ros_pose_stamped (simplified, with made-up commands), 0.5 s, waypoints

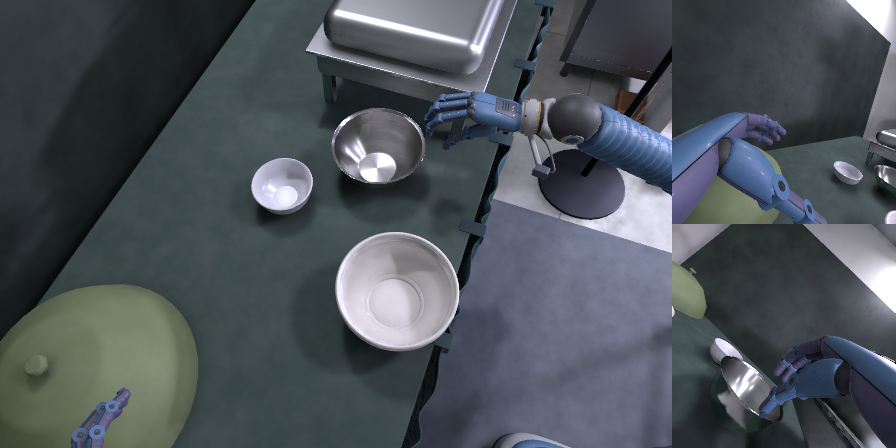R 686 -530 948, 69 12 -71, 70 12 70, 41, tips 15 13 144, 23 70 142, 6 70 142, -10 70 137. L 840 124 1108, 7 -86 -50, -94 11 -31, 116, tips 15 27 139, 23 -111 142, 6 -111 142, -11 -111 137. Camera 611 72 1702, 23 -41 -88, -92 -39 -6
right_pose: {position: {x: 0.6859, y: -0.5299, z: 0.9480}, orientation: {x: 0.595, y: 0.708, z: 0.290, w: 0.245}}
right_gripper: {position: 0.0414}
right_thumb: {thumb_x: 0.0150, thumb_y: 0.0135, thumb_z: 0.1442}
right_index: {index_x: 0.0231, index_y: 0.0700, index_z: 0.1422}
right_middle: {middle_x: 0.0059, middle_y: 0.0698, middle_z: 0.1422}
right_ring: {ring_x: -0.0104, ring_y: 0.0704, ring_z: 0.1373}
left_pose: {position: {x: 0.8398, y: 0.1244, z: 1.1075}, orientation: {x: 0.517, y: -0.694, z: 0.423, w: 0.268}}
left_gripper: {position: 0.1162}
left_thumb: {thumb_x: 0.0151, thumb_y: 0.0268, thumb_z: 0.1388}
left_index: {index_x: 0.0231, index_y: -0.1109, index_z: 0.1422}
left_middle: {middle_x: 0.0060, middle_y: -0.1108, middle_z: 0.1421}
left_ring: {ring_x: -0.0106, ring_y: -0.1115, ring_z: 0.1375}

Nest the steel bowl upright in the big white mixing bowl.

right_pose: {position: {x: 0.6930, y: -0.5319, z: 0.9416}, orientation: {x: 0.595, y: 0.707, z: 0.291, w: 0.247}}
right_gripper: {position: 0.0417}
right_thumb: {thumb_x: 0.0150, thumb_y: 0.0125, thumb_z: 0.1440}
right_index: {index_x: 0.0232, index_y: 0.0702, index_z: 0.1422}
right_middle: {middle_x: 0.0059, middle_y: 0.0700, middle_z: 0.1421}
right_ring: {ring_x: -0.0104, ring_y: 0.0705, ring_z: 0.1373}
left_pose: {position: {x: 0.8396, y: 0.1247, z: 1.1076}, orientation: {x: 0.517, y: -0.694, z: 0.424, w: 0.268}}
